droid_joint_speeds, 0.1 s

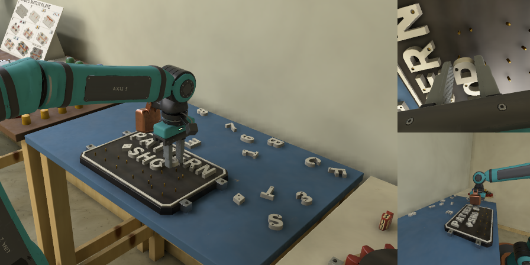R joints 25 -18 121 0 77 -92, 425 -169 58, 0 0 -100, -92 39 0, 30. Camera -517 -557 652, 85 29 -44, 34 -94 4

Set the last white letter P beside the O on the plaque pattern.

[0.00, 0.00, 0.00, 0.00, 0.00, 0.00, 0.82]
